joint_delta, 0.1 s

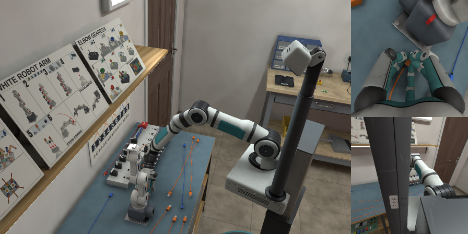R joints -13 70 77 53 57 -32, 581 296 20, -27 63 -73, 96 17 -21, 13, tips 0 -14 144, 10 -4 144, 6 10 144, -6 17 146, -13 -9 146. Torso joints 727. Base. Camera -169 1238 1289, 44 -72 -53, -84 -55 5

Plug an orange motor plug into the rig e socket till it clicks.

R500498501499500501499t500499501i501500501m501501501r499495499l502506499
